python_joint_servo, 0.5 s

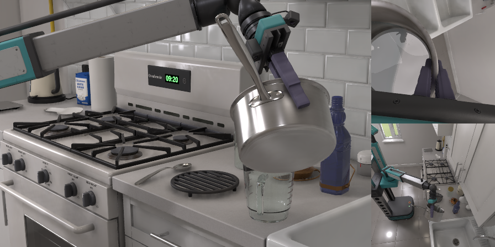R joints 45 104 326 -35 -78 162, 606 -760 287, -11 -68 -73, -41 -64 65, 8. Torso joints 670. Camera -247 -1469 497, 61 76 -22, 77 -63 -2
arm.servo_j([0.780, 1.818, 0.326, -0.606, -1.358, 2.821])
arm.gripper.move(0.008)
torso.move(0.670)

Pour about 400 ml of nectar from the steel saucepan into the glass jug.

arm.servo_j([0.774, 1.827, 0.324, -0.611, -1.368, 2.818])
arm.gripper.move(0.000)
